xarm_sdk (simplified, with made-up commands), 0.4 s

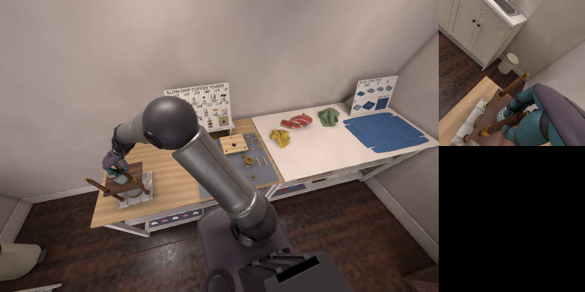R 443 449 317, 2 1 -100, 1 100 1, 11, tips 15 34 125, 24 59 125, 7 61 126, -10 41 63, -22 39 56. Base. Camera 12 133 919, 57 -19 -80, -32 -95 0
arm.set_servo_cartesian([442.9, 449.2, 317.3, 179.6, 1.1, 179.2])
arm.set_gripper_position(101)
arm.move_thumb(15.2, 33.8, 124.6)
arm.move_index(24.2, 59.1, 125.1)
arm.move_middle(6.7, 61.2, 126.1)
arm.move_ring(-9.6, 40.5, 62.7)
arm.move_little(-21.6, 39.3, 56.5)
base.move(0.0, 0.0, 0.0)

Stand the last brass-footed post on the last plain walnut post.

arm.set_servo_cartesian([442.3, 449.9, 316.0, 179.2, 1.2, 179.6])
arm.set_gripper_position(0)
arm.move_thumb(15.2, 38.7, 123.3)
arm.move_index(23.9, 57.9, 124.7)
arm.move_middle(6.5, 58.0, 124.9)
arm.move_ring(-9.7, 40.6, 62.6)
arm.move_little(-21.4, 39.3, 56.3)
base.move(-0.1, 0.2, 0.0)
